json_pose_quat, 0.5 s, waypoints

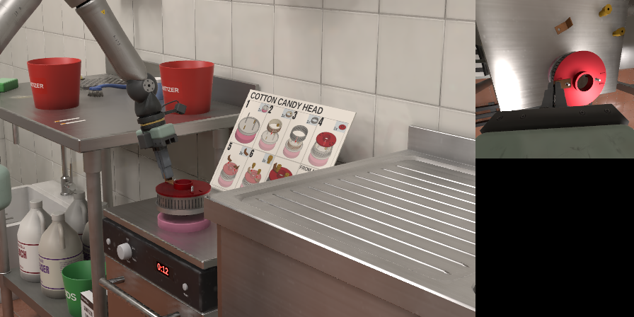R 532 -84 113, 14 -24 -96, 3 -97 25, 2. Base. Camera -477 -1713 661, 58 77 -26, 80 -60 -1
{"arm": {"position": [0.532, -0.084, 0.113], "rotation": [0.123, 0.990, 0.022, 0.070], "gripper": 0.002}, "base": [0.000, 0.000, 0.000]}

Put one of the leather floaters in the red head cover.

{"arm": {"gripper": 0.013}}
